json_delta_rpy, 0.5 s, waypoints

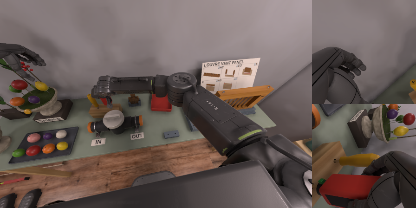R 573 212 985, 54 -8 -84, 15 99 0, 35, tips 14 15 104, 17 63 105, 3 62 105, -11 62 102, -24 62 92. L 517 350 1214, 14 -1 -99, -99 9 -14, 63, tips 13 -2 104, 18 -77 105, 4 -77 105, -11 -77 102, -23 -76 91. Base. Head -10 52. Camera 128 -11 1431, 60 -11 -79, -18 -98 0

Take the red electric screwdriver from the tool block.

{"right": {"position": {"x": 0.9, "y": 0.7, "z": 52.5}, "rotation": {"roll": 0.4, "pitch": -0.1, "yaw": 0.0}, "grip": 0.26, "thumb": {"thumb_x": 3.0, "thumb_y": 46.1, "thumb_z": -22.0}, "index": {"index_x": 0.1, "index_y": -26.0, "index_z": -8.9}, "middle": {"middle_x": 0.8, "middle_y": -14.5, "middle_z": -4.5}, "ring": {"ring_x": 0.6, "ring_y": -6.1, "ring_z": -1.1}, "little": {"little_x": 0.9, "little_y": -2.5, "little_z": -0.1}}, "left": {"position": {"x": 0.3, "y": 0.1, "z": -0.2}, "thumb": {"thumb_x": 0.6, "thumb_y": 0.6, "thumb_z": 0.2}, "index": {"index_x": 0.0, "index_y": 0.2, "index_z": 0.0}, "middle": {"middle_x": 0.0, "middle_y": -0.1, "middle_z": 0.0}, "ring": {"ring_x": -0.1, "ring_y": 0.4, "ring_z": -0.1}, "little": {"little_x": -0.3, "little_y": -1.7, "little_z": -0.7}}, "base": {"forward": 0.0, "left": -0.1, "turn_left": 0.0}}
